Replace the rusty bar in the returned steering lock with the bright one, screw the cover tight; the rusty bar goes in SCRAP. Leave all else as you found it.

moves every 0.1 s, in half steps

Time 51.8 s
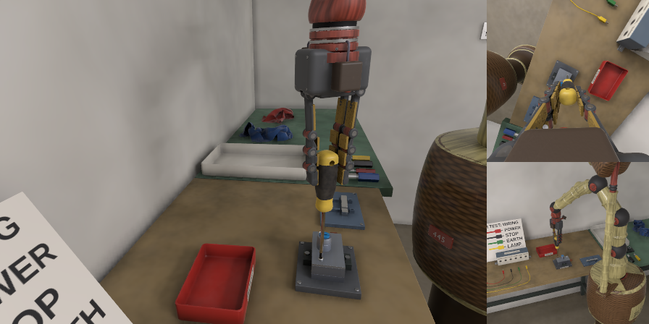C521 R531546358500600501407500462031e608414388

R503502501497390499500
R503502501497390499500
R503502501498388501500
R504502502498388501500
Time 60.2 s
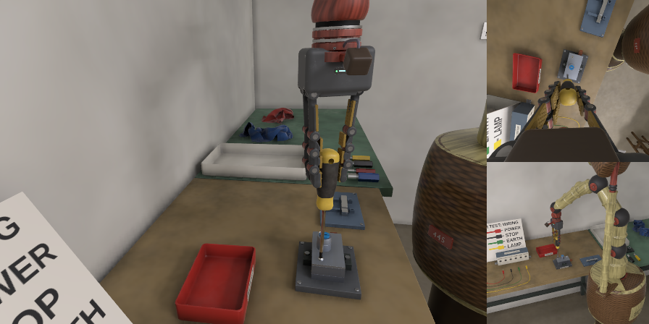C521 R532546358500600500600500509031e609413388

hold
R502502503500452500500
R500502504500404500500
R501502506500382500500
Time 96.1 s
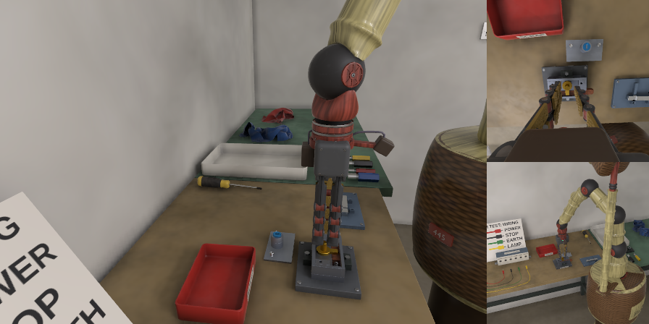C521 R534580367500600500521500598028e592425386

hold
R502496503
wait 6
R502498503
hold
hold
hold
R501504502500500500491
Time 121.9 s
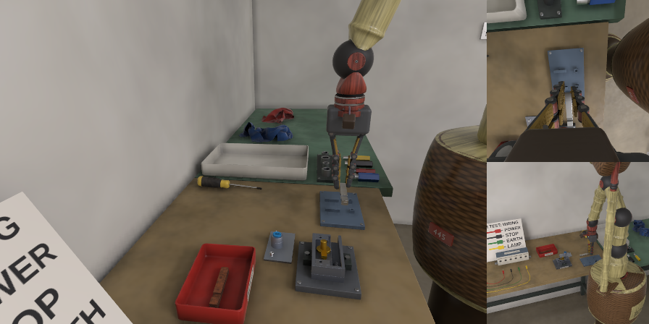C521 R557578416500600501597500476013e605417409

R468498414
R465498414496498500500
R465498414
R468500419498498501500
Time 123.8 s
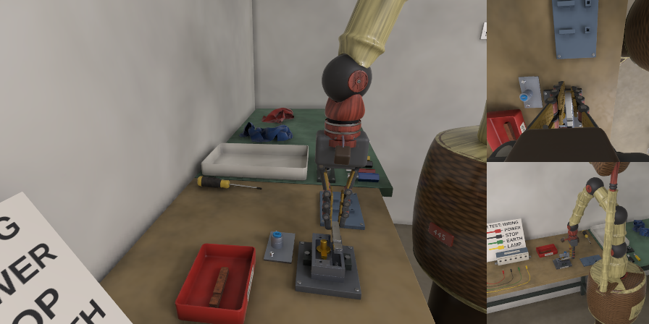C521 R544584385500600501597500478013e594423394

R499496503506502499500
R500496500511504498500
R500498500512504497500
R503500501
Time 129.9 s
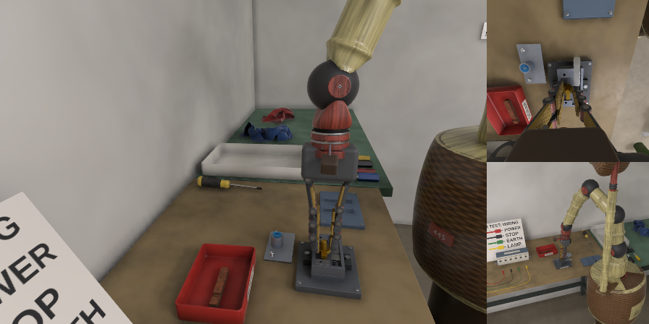C521 R534585368498599489598500479019e589427389

R501498502500498500481
hold
hold
hold
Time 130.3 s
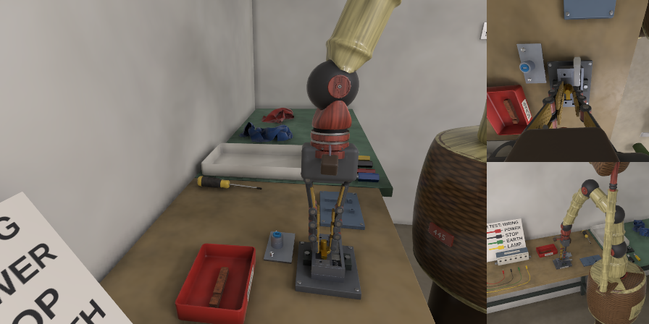C521 R534585368498599489598500480019e589427389

R502498503
hold
hold
hold
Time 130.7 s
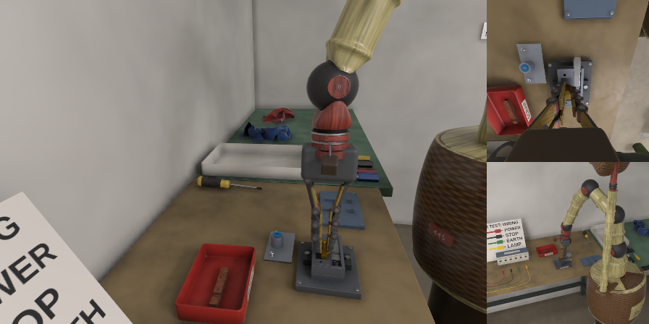C521 R534585368498599489598500480009e589427389

hold
hold
hold
hold
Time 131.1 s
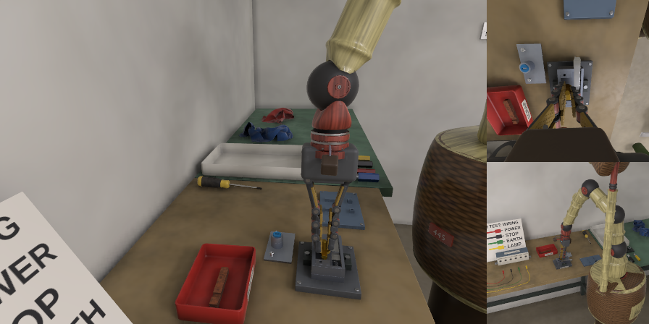C521 R535585368498599489598500480009e589427389

hold
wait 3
R501496502502500499500
R500494500504498500500
R502492499506488499500
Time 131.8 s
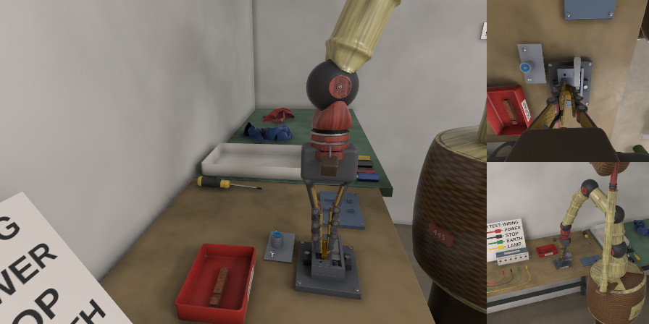C521 R534585368498600491598500481009e588427388

R502492499507472500500
R500494500505450501500
R500496500504432502500
R501496502502422503500
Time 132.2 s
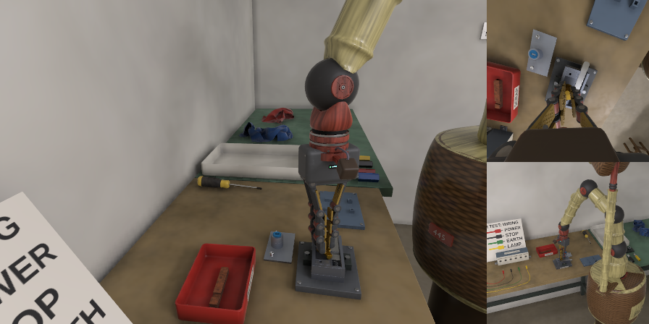C521 R534585367500600495598501521009e588427387

R501494502502420503500
R501494502503422501500
R500496500503422501500
R500498500504420502500
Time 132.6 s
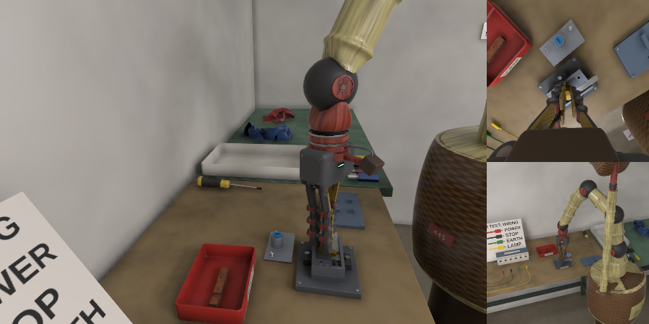C521 R534584367501600497570501571009e588428386

R501496502502422503500
R503496501502428503500
R501496502501440502500
R501498502502462499500
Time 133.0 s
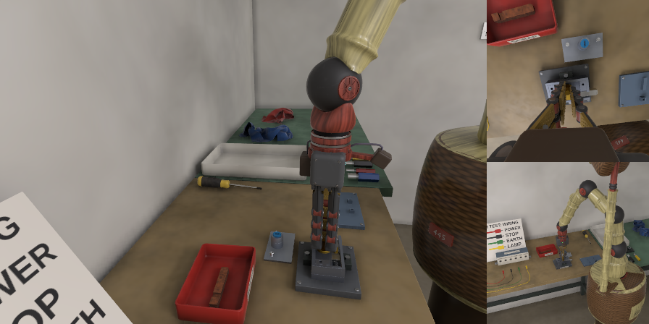C521 R534584367500600500528500596009e589427385

R501500502500482500500
R501502502
R501502502
R501502502500502500500
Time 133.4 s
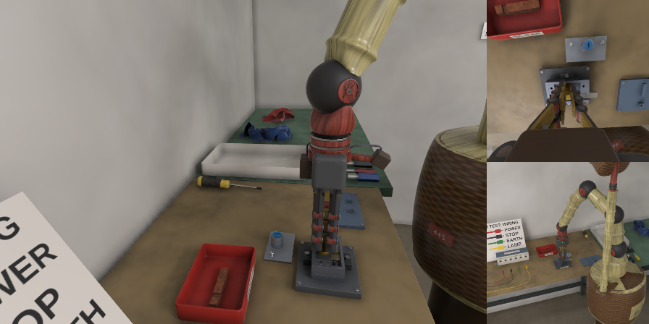C521 R534585367500600500524500597009e588428385

hold
hold
hold
R501496502498502501517
hold
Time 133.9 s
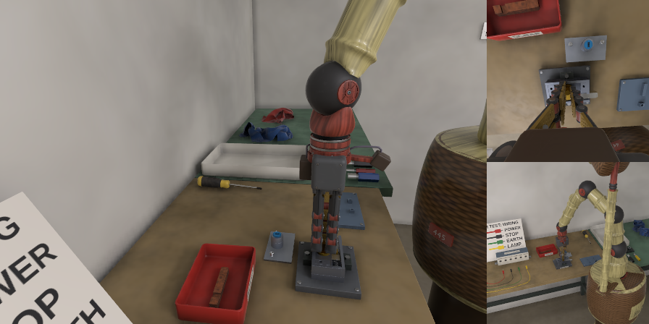C521 R534586367500600500525500597009e588428385

R501496502500500500500
hold
hold
hold
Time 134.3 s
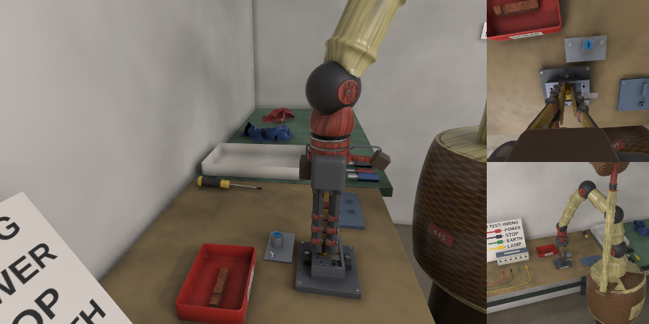C521 R534585367500600500525500597015e588428385

hold
hold
hold
hold
R502492503
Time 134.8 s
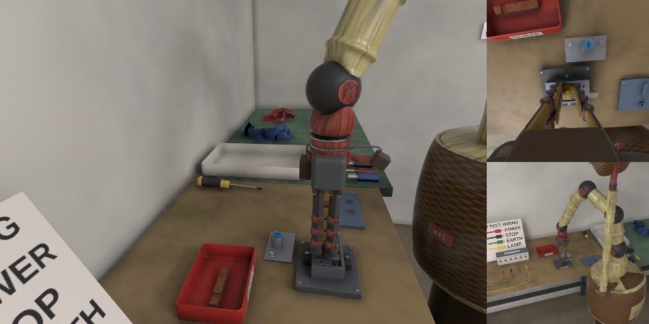C521 R534585367500600500525500597026e588428385

R502484503
R499476505
R492470510500500500508
R478470522
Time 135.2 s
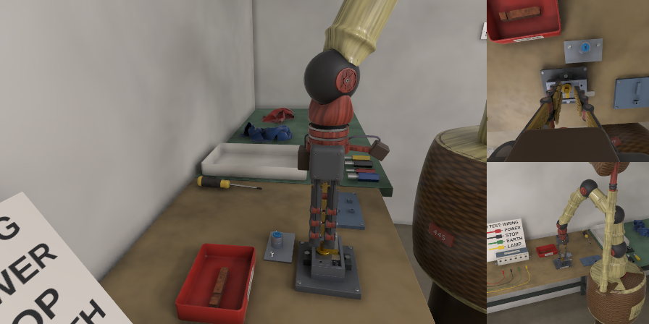C521 R533581368500600500525500597026e590426386

R465472535500498500500
R448482550500496500500
R437492558500496500500
R439506557500496500500
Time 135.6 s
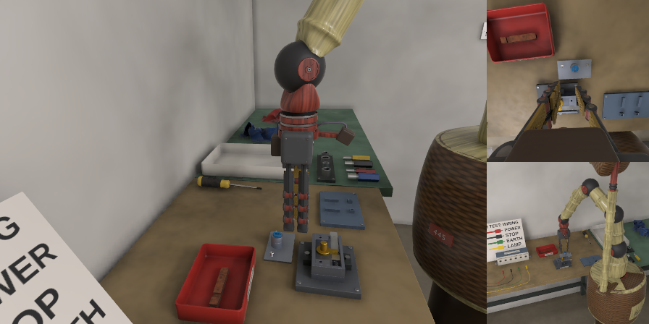C521 R523578377500600500523500597034e586427391

R450516549
R467524534501498502500
R480524521
R492520510
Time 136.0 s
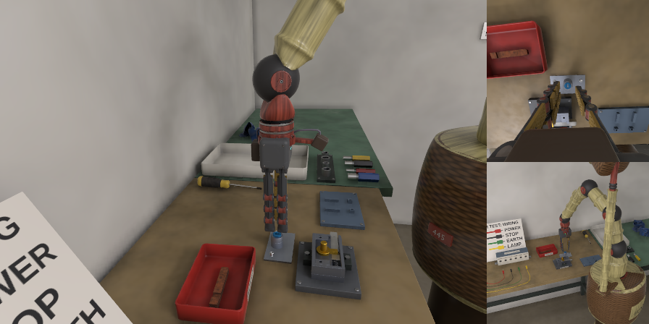C521 R514583385500600499522500598034e579432394

R499514503
R503508501
hold
hold
hold
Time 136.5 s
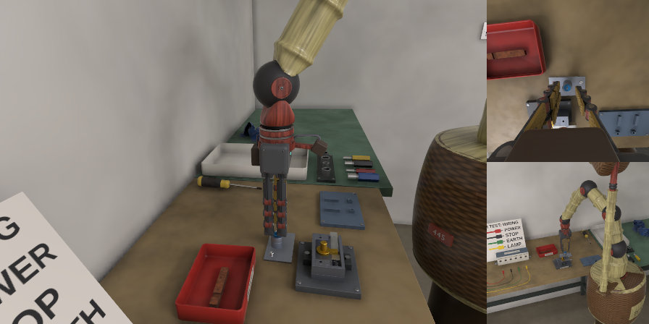C521 R514585385500600500522500598034e578433394

hold
R503502501
R502510499
R502522499
R500528500500502500500
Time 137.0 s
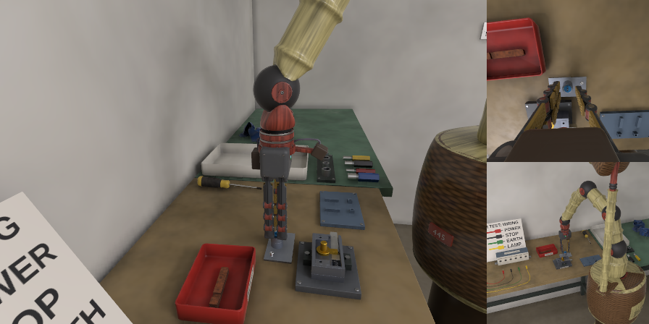C521 R514588385500600500522500598034e576435394

R503530501
R503524501
R504518502
R504510502
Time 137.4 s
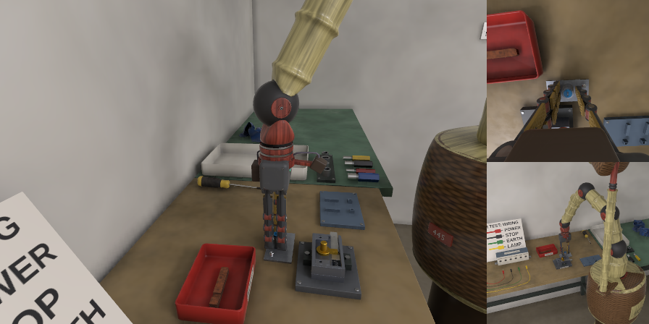C521 R514594385500600500523500597034e573439393

hold
hold
R500496500500500500466
hold
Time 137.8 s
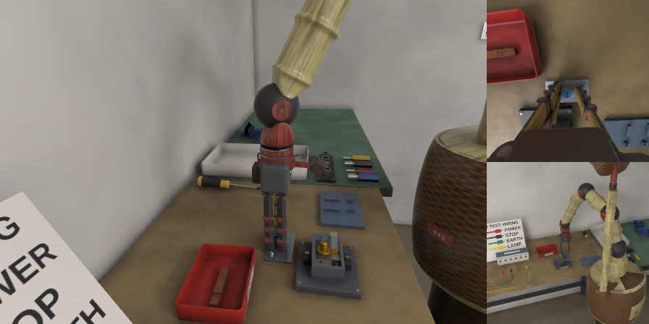C521 R514595385500600500523500597034e573439393

R501498502
hold
hold
hold
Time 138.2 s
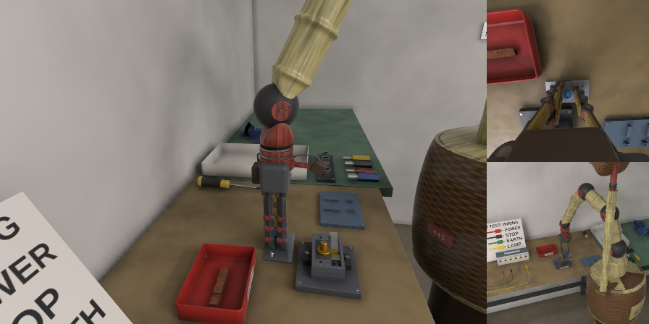C521 R514595385500600500523500597024e573439393

hold
hold
hold
hold
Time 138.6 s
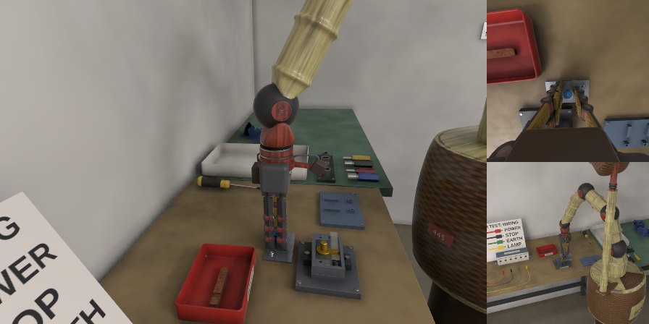C521 R514595385500600500523500597024e573439393

R503486501
R503472501
R502452499
R505438497
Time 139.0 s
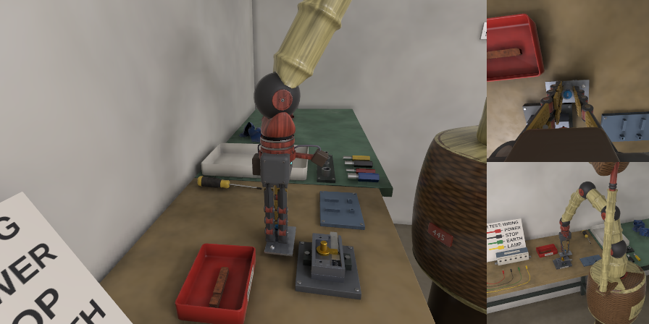C521 R514590385500600500523500597024e575436394

R511432491
R520438483500500500500
R533454473
R542470466
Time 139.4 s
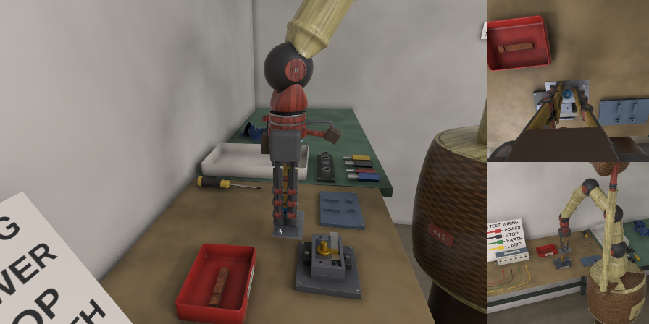C521 R519578380500600500523500597024e584428393

R551486456
R554494454499498498500
R552498458
R543500463
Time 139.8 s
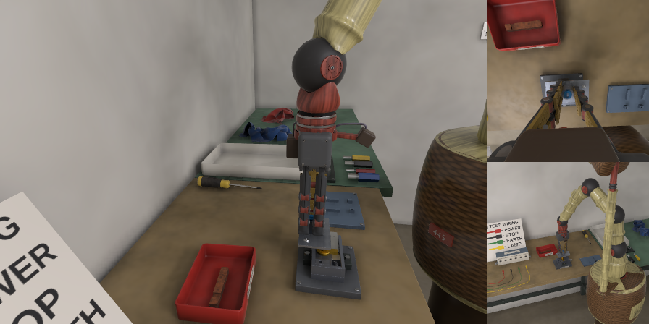C521 R530577371500600500522500598024e590425388

R533502473
R523502484
R514502492
hold
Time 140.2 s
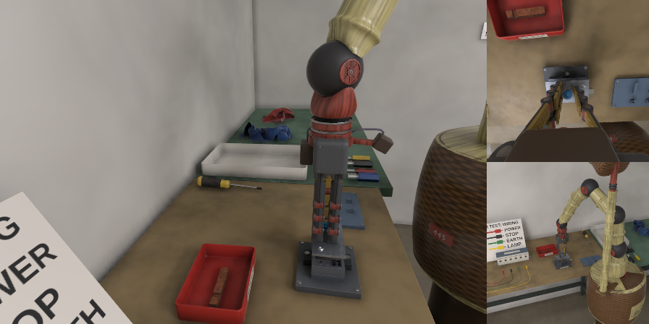C521 R534579367500600500522500598024e592424386

hold
hold
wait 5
R502498503
R502500503
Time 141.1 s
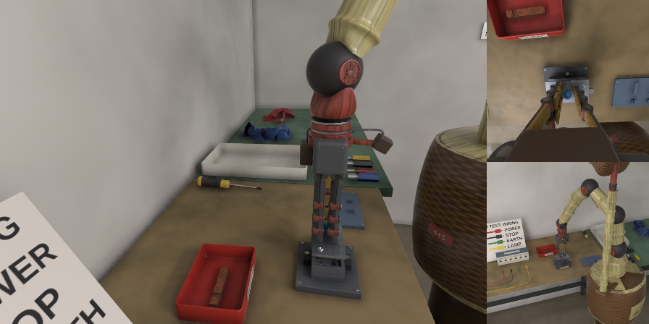C521 R534579367500600500522500598024e592424386

R502502503
R501504502
R501506502
R502508503
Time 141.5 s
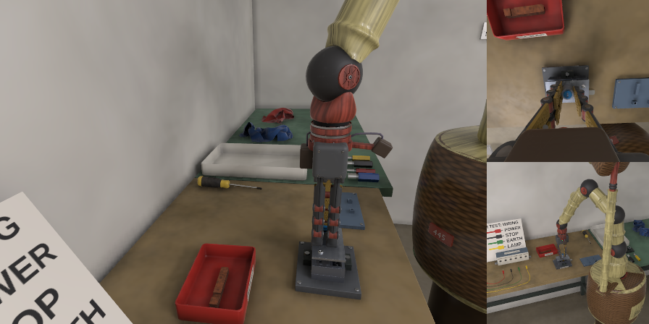C521 R534581367500600500522500598024e591425386

R502510503
R504510502
R503506501
R501502502
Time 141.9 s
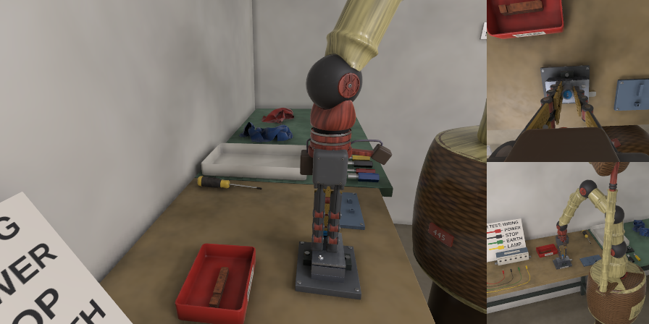C521 R534583367500600500522500598024e589427385

hold
hold
hold
R501498502500500500510
hold
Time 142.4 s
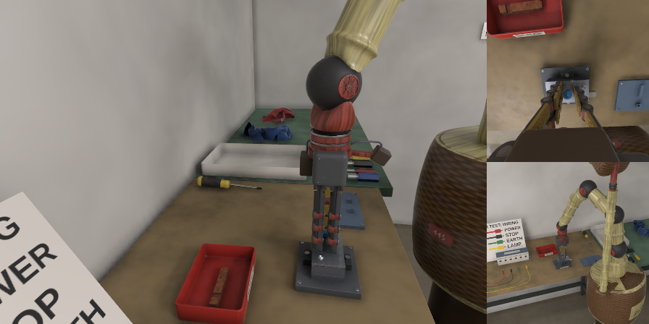C521 R534584367500600500522500598024e589427385

hold
hold
hold
R502496503
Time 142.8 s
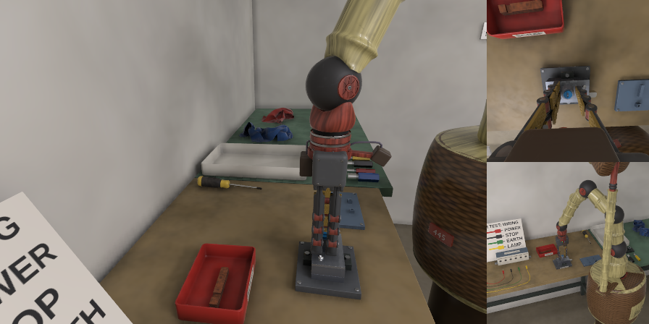C521 R534584367500600500522500598034e589427385

hold
hold
hold
R501488502
R501478502
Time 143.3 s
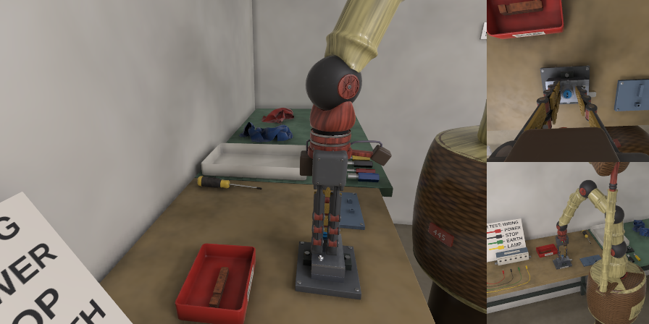C521 R534583367500600500522500598034e589427385

R502464503
R500454507
R491448520
R480452533500500500520
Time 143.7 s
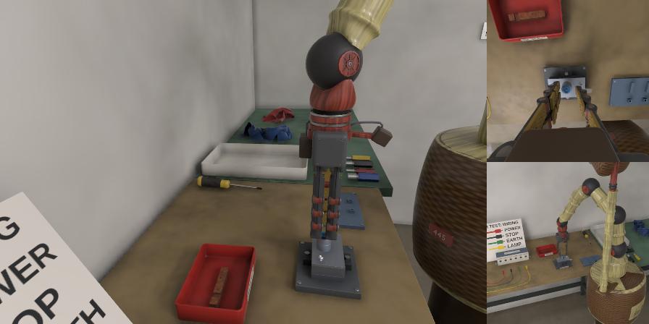C521 R533575369500600500522500598034e594422388

R469466553
R456478570
R449492586
R444496594
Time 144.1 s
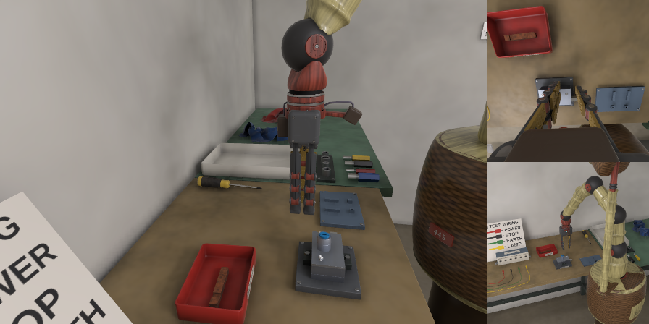C521 R525570382500600499522501598035e592422394

R442498595
R442496595
R445498595
R443498596
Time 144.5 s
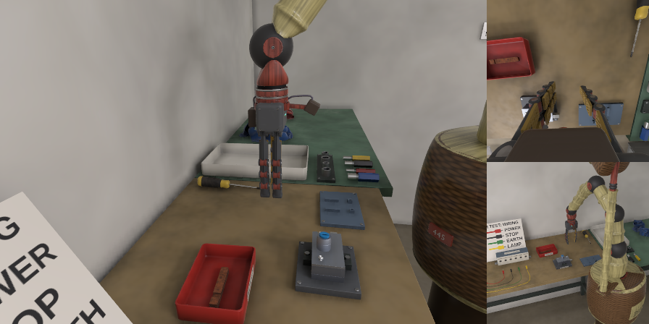C521 R512570402501600499522501598054e585425403

R442498595
R441498593
R441498593
R441498593
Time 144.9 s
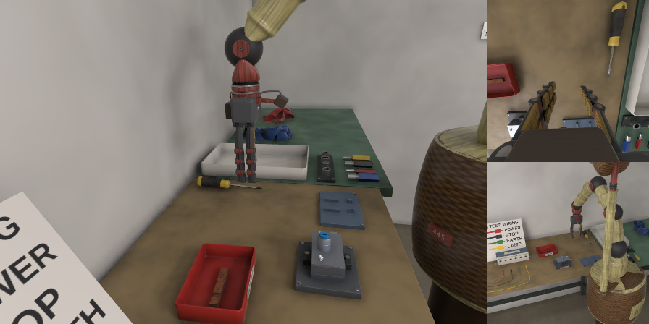C521 R499570422501600499522501598054e577431413

R444498594
R443498592
R445498591
R445498591
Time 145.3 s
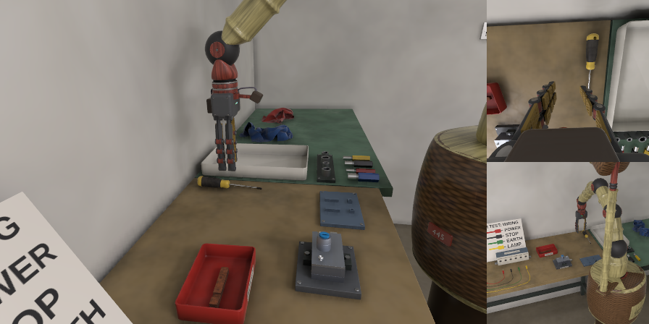C521 R486570442501600499522501598054e569439423

R448502585
R453510574
R465522555
R477536539
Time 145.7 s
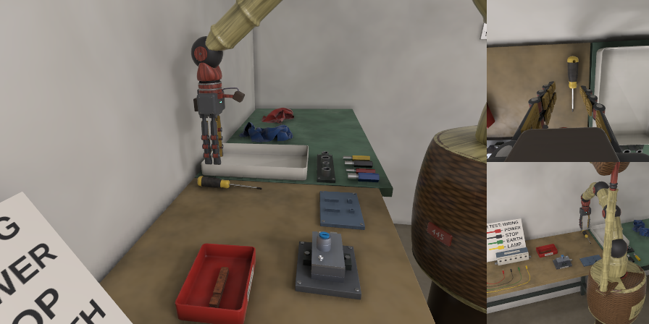C521 R477572457501600499522501598054e561449431

R489544521
R499544505
R503534498
R503522498
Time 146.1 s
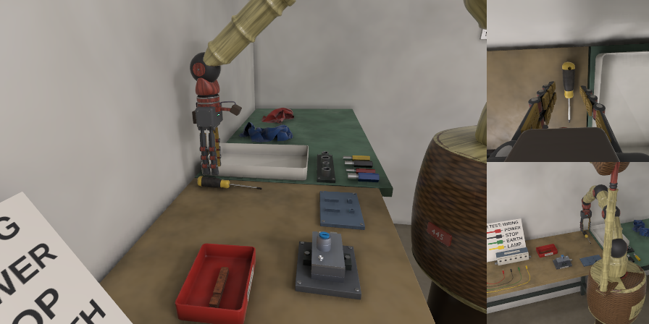C521 R474583461501600500522500598054e558456433

hold
R502498499
hold
hold
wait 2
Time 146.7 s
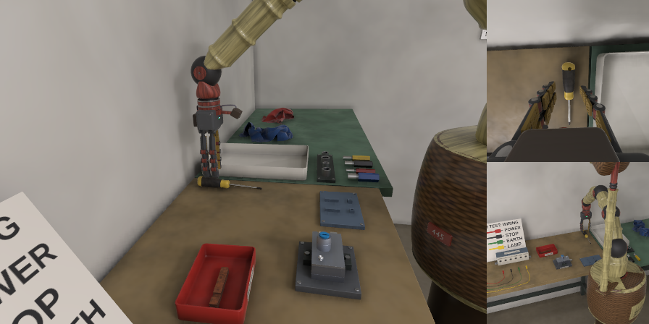C521 R474584461500600500522500598054e558457434

R503496498
R504496495
hold
R502494496
hold
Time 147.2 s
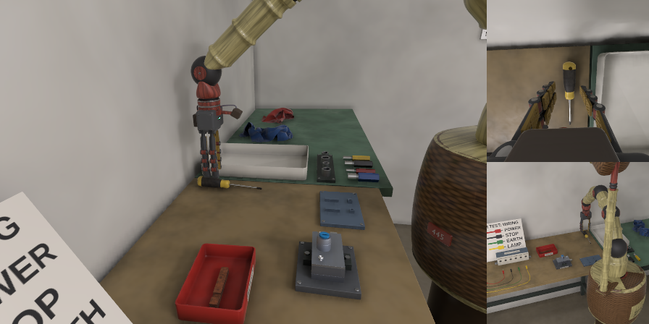C521 R474584461500600500522500598054e558457433

hold
R498506501500502500500
R493516504500504500490
R492530507500504500500
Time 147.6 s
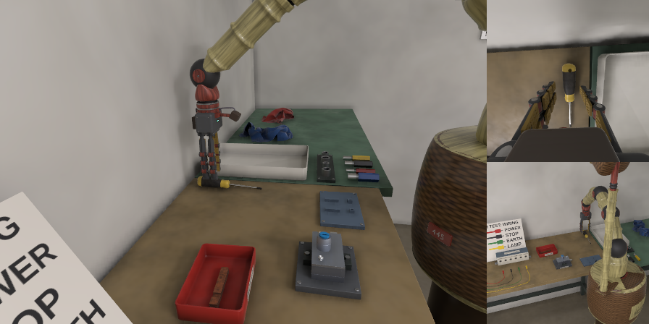C521 R473587461500600500523500597054e557459434

R492536507
R497536502501502502500
R500526500
R505516497
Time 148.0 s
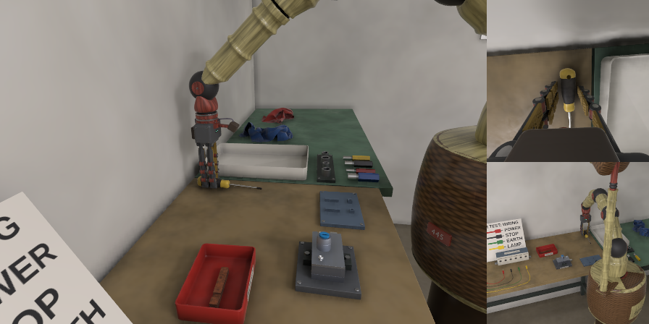C521 R472594462500600500525500597044e554464435

R503508498
R502500499500500500500
hold
hold
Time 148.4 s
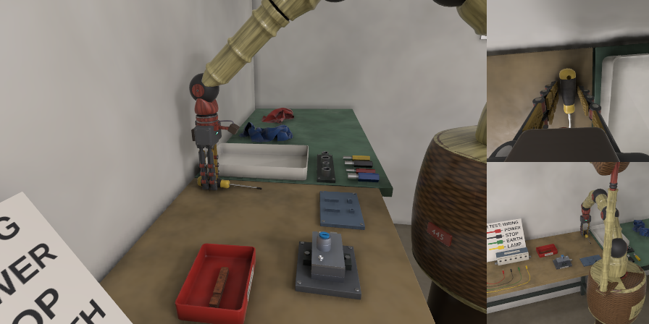C521 R472595462500600500525500597044e554465435

R503496498500500500460
R503496498500500500460
R503496498500500500460
hold
R502496499
R502496499501500502460
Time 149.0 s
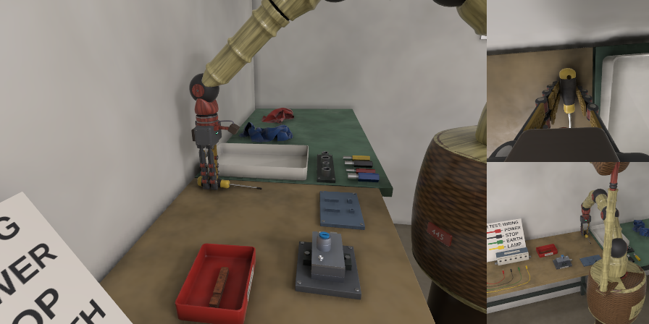C521 R472595462500600500525500597034e554465435

hold
R503496498500500500500
hold
hold
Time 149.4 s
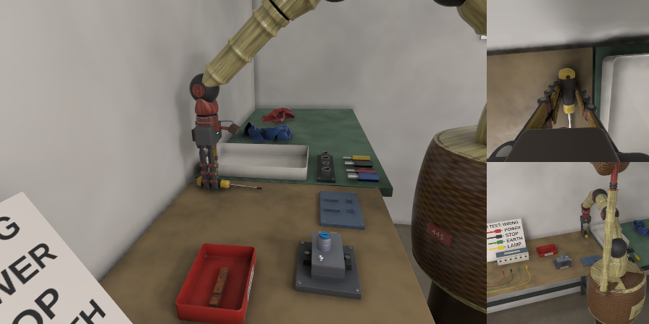C521 R472595462500600500525500597032e554465435

hold
hold
R502484499
R502470499
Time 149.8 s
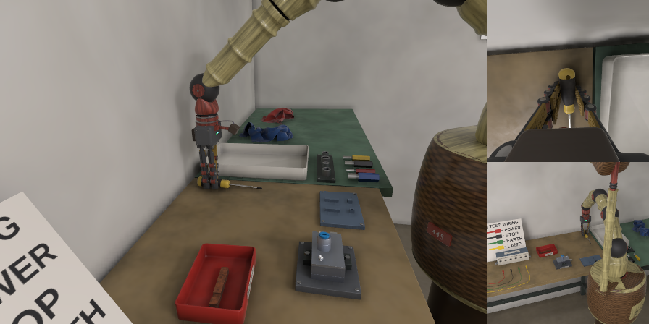C521 R472595462500600500525500597032e554465435

R503450498
R510438494501504502500
R521430485504512502500
R536436474505520501500
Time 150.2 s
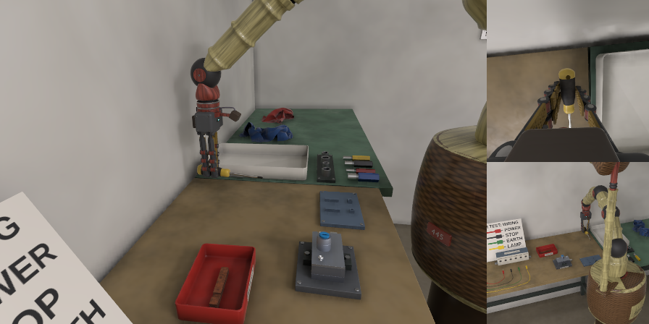C521 R474584461499600501528499596032e558456433

R553450464509532504500
R569468452512540505500
R580480443514546508500
R585486440514550508500
